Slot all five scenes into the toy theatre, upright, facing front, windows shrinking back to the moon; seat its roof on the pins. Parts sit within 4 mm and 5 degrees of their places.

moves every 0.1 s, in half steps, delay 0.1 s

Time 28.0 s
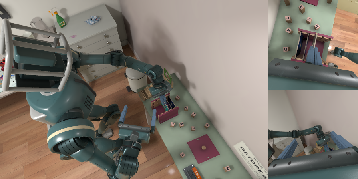C558 R484655320521508598598497479110e450722266 L513724355518590460409500459001e444691422

L501526503
L501520503
L499514502500500500514
hold
hold
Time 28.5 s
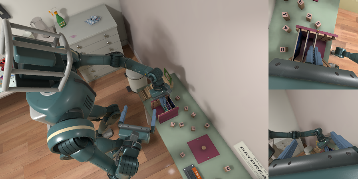C558 R484655320521508598598497479110e450722266 L513729356518590460409500459012e443693422

hold
hold
hold
hold
L501486498
L502468501
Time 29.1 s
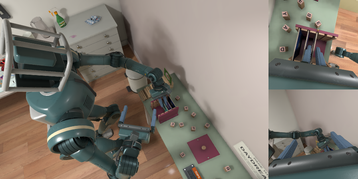C558 R484655320521508598598497479110e450722266 L513727356518590460409500459015e444692422

L502448513e509482505
L505438530500500500513e509476514
L511444556e502476526
L516460576
L519468589497500501500
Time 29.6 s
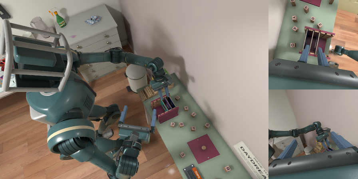C558 R484655320521508598598497479110e450722266 L515714367518590460409500459028e444686428

L519470592
L518470593
L519470592
L519470592498500499500
L519474589
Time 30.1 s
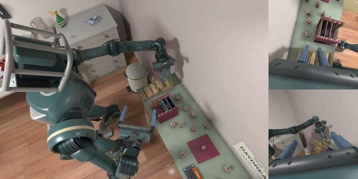C558 R484655320521508598598497479110e450722266 L520705392518589458409500459028e442679437

L514492568
L509512543
L505516521
L502512505
L500506500
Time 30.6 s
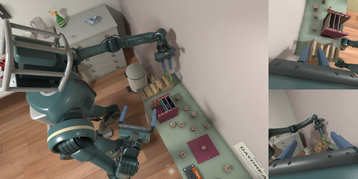C558 R484655320521508598598497479110e450722266 L522706403518589458409500459028e441677440

hold
hold
L500510500
L500520500500500500490
L500528500
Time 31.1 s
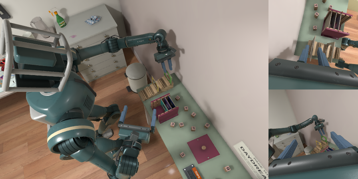C558 R484655320521508598598497479110e450722266 L522709403518589458409500459028e441678440

L498530499
L498528499
L500520500
L500512500
hold
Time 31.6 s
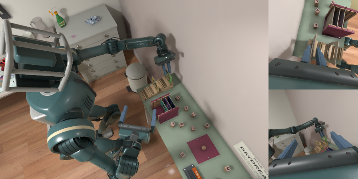C558 R484655320521508598598497479110e450722266 L522715403518589458409500459018e440681440

hold
L500498500500500500482
hold
hold
hold
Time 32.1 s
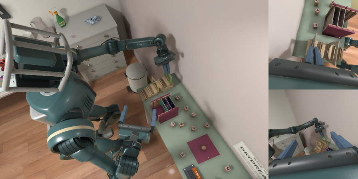C558 R484655320521508598598497479110e450722266 L522715403518589458409500459002e440681440

hold
L500500500
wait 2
L500486500
L501468498
L498446492
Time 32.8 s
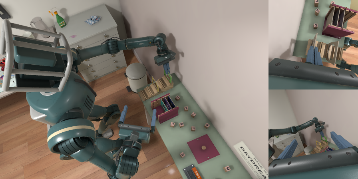C558 R484655320521508598598497479110e450722266 L522711403518589458409500459002e440680440

L494434481
L488440462
L482458441504502502500e514494482
L477476420505502503500
L475490410505500503500
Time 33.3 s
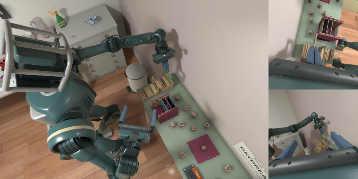C558 R484655320521508598598497479110e450722266 L519698390517590460408500460002e443676437

L473496409505500503500
L472498408505500503500
L473496406504500502500
L473496409504500502500
L475498414505500503500
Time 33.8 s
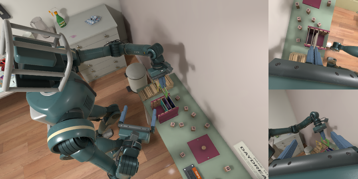C558 R484655320521508598598497479110e450722266 L511697365516592465409500460002e448676427

L476504422505500503500
L483522446
L493534471
L497530489
L499516497
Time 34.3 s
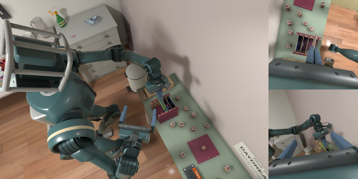C558 R485655320521508598598497479110e450722266 L507703352514593467409500460002e450678420

L500506500
hold
hold
L500504500
L500510500
L501514503e496512498
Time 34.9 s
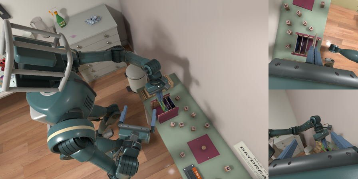C558 R484655320521508598598497479110e450722266 L507704352515593467409500460002e450679421

L502516501501500498500e497512496
L502514496e497510496
L501512494
L500512500495500497500
L497514505490500497500
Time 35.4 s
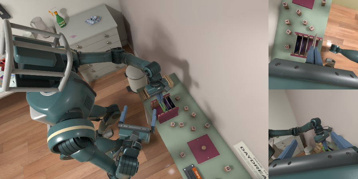C558 R484655320521508598598497479110e450722266 L508708351515593467408501460002e449683421

L498510504
L500504500498500499500
hold
hold
hold
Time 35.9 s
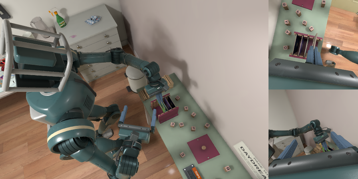C558 R484655320521508598598497479110e450722266 L507710352517591463409501460002e447684422

hold
L497520505495500497500
L497540510489500494500
L499550506
L499550502
L500546500
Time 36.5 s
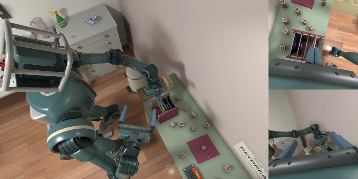C558 R484655320521508598598497479110e450722266 L507720353519589459408501460002e443691425

L501538503
L499532502
L500526500
L500520500
L500512500500500500514
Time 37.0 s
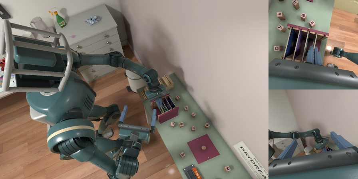C558 R484655320521508598598497479110e450722266 L507728353519589459408501460002e441695425

hold
hold
L500500500
hold
hold
L500484500
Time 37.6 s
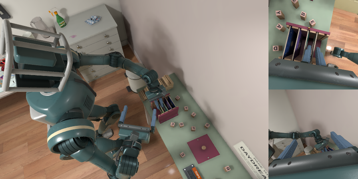C558 R484655320521508598598497479110e450722266 L507729353519589459409501460016e441695425

L501466503
L498446512
L495438527499500502513
L494448554
L490468579e479492548
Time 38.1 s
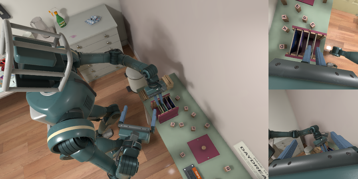C558 R484655320521508598598497479110e450722266 L506717357519589458409500460024e442689430

L489480594502500501500e468498556
L486488599
L488490600
L488492595
L489498576
